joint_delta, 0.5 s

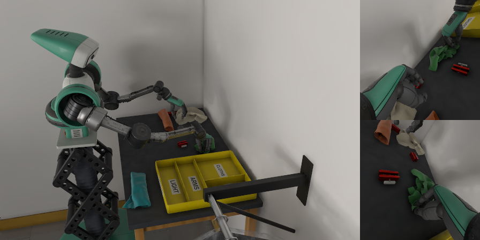R joints 59 17 -60 47 80 -51 -43, 619 -66 27, 1 2 -100, 53 85 2, 0, tips 15 40 126, 22 54 126, 4 54 126, -13 47 122, -27 49 109. L joints 25 28 -20 104 29 -74 9, 540 176 122, 6 -1 -100, -95 30 -6, 26, tips 15 -26 124, 21 -67 125, 4 -68 125, -13 -68 122, -27 -70 109. Torso joints 344. Base. Camera 218 -1633 1069, 16 87 -47, 98 -19 -3

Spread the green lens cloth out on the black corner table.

R492572512619492477560500t502523491i499487495m501492496r500501500l500500500 L500500500500500500500501t500500500i500499500m500500500r500499500l500500500 B500500500
